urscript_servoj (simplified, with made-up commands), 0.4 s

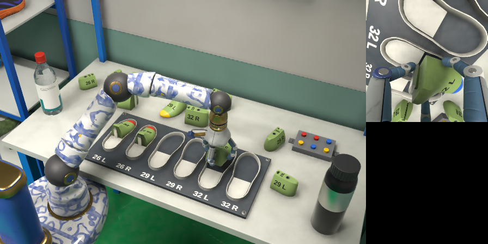R joints 23 41 -55 75 36 80 -76, 375 -427 72, 5 1 -100, 100 -1 5, 67, tips 0 -34 145, 41 18 146, -42 19 146. Torso joints 506. Base. Camera -652 -771 1156, 69 32 -65, 42 -91 1
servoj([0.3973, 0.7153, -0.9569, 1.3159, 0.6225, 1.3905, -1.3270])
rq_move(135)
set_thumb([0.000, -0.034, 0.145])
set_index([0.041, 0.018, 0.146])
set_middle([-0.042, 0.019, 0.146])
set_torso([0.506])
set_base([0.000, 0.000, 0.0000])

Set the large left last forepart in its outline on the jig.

servoj([0.3978, 0.7528, -0.9524, 1.2989, 0.6144, 1.3807, -1.3046])
rq_move(161)
set_thumb([0.000, -0.030, 0.144])
set_index([0.017, 0.013, 0.141])
set_middle([-0.018, 0.013, 0.141])
set_base([0.000, 0.000, 0.0001])
